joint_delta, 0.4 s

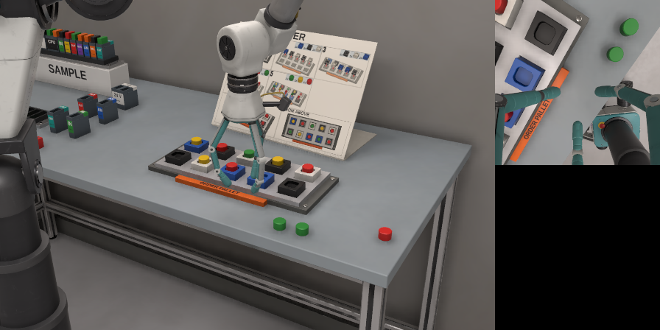R joints -5 116 -46 128 -100 34 70, 201 -431 74, 0 0 -100, -80 60 0, 57, tips 0 -35 200, 30 18 200, -30 18 200. Torso joints 453. Base. Camera -913 -324 675, 89 -9 -45, -11 -99 -2

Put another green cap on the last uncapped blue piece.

R508534311448533329470501i500500500m500500500 B500500500
